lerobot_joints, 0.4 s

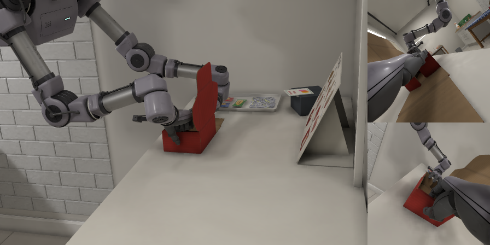R joints 19 0 89 55 -98 -74, 495 -96 48, 2 30 -95, 5 95 31, 0, tips 14 37 123, 21 53 124, 5 45 62, -12 43 56, -28 40 51. L joints 33 6 47 76 -98 -106, 503 104 -6, -5 -59 -81, 15 79 -59, 28, tips 51 -106 73, 30 -144 96, 5 -153 102, -20 -144 97, -44 -122 85. Torso joints 477. Base. Camera 931 -1390 588, -29 90 -34, 96 28 -8
{"right_j1.pos": 18.8, "right_j2.pos": -0.4, "right_j3.pos": 89.2, "right_j4.pos": 55.1, "right_j5.pos": -97.9, "right_j6.pos": -73.8, "right_grip.pos": 0, "right_thumb_x.pos": 14.2, "right_thumb_y.pos": 36.8, "right_thumb_z.pos": 123.4, "right_index_x.pos": 21.0, "right_index_y.pos": 53.4, "right_index_z.pos": 124.2, "right_middle_x.pos": 5.0, "right_middle_y.pos": 44.9, "right_middle_z.pos": 61.8, "right_ring_x.pos": -11.8, "right_ring_y.pos": 42.9, "right_ring_z.pos": 55.8, "right_little_x.pos": -27.7, "right_little_y.pos": 39.9, "right_little_z.pos": 50.9, "left_j1.pos": 33.3, "left_j2.pos": 5.6, "left_j3.pos": 46.8, "left_j4.pos": 76.0, "left_j5.pos": -98.1, "left_j6.pos": -105.8, "left_grip.pos": 29, "left_thumb_x.pos": 51.0, "left_thumb_y.pos": -105.7, "left_thumb_z.pos": 73.3, "left_index_x.pos": 30.4, "left_index_y.pos": -144.4, "left_index_z.pos": 95.8, "left_middle_x.pos": 5.0, "left_middle_y.pos": -153.0, "left_middle_z.pos": 101.7, "left_ring_x.pos": -20.1, "left_ring_y.pos": -144.2, "left_ring_z.pos": 97.1, "left_little_x.pos": -44.3, "left_little_y.pos": -122.1, "left_little_z.pos": 85.3, "t1.pos": 477.0, "forward.pos": 0.0, "left.pos": 0.0, "turn_left.pos": 0.0}

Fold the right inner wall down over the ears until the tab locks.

{"right_j1.pos": 18.6, "right_j2.pos": -0.9, "right_j3.pos": 89.9, "right_j4.pos": 54.8, "right_j5.pos": -98.6, "right_j6.pos": -73.2, "right_grip.pos": 0, "right_thumb_x.pos": 14.2, "right_thumb_y.pos": 36.0, "right_thumb_z.pos": 123.3, "right_index_x.pos": 21.1, "right_index_y.pos": 55.3, "right_index_z.pos": 124.4, "right_middle_x.pos": 5.0, "right_middle_y.pos": 45.4, "right_middle_z.pos": 61.7, "right_ring_x.pos": -11.7, "right_ring_y.pos": 43.0, "right_ring_z.pos": 56.5, "right_little_x.pos": -27.7, "right_little_y.pos": 40.0, "right_little_z.pos": 51.2, "left_j1.pos": 32.3, "left_j2.pos": 5.1, "left_j3.pos": 46.8, "left_j4.pos": 73.8, "left_j5.pos": -97.2, "left_j6.pos": -105.2, "left_grip.pos": 13, "left_thumb_x.pos": 49.0, "left_thumb_y.pos": -105.7, "left_thumb_z.pos": 74.3, "left_index_x.pos": 28.3, "left_index_y.pos": -135.7, "left_index_z.pos": 105.5, "left_middle_x.pos": 5.0, "left_middle_y.pos": -153.8, "left_middle_z.pos": 100.9, "left_ring_x.pos": -20.5, "left_ring_y.pos": -144.2, "left_ring_z.pos": 97.1, "left_little_x.pos": -42.4, "left_little_y.pos": -116.9, "left_little_z.pos": 90.5, "t1.pos": 476.1, "forward.pos": 0.0, "left.pos": 0.0, "turn_left.pos": 0.0}
